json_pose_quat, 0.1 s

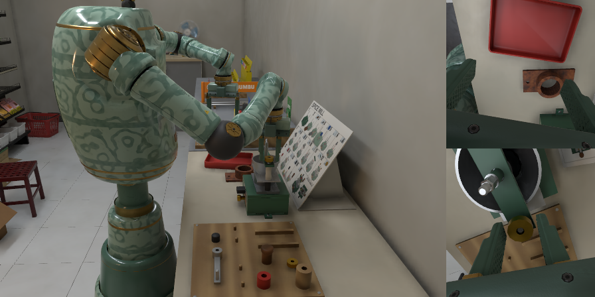R 430 -61 1010, 0 -1 -100, 98 -18 0, 36. L 308 332 1041, 0 0 -100, 97 -26 0, 98. Base. Camera 242 -1132 1431, 4 94 -34, 100 -4 0
{"right": {"position": [0.430, -0.061, 1.010], "rotation": [0.002, 0.769, 0.640, -0.002], "gripper": 0.036}, "left": {"position": [0.308, 0.332, 1.041], "rotation": [0.000, -0.792, -0.610, -0.001], "gripper": 0.098}, "base": [0.000, 0.000, 0.000]}

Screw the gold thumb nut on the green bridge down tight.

{"right": {"position": [0.430, -0.062, 1.010], "rotation": [0.002, 0.758, 0.652, -0.002]}, "left": {"position": [0.308, 0.332, 1.040]}}
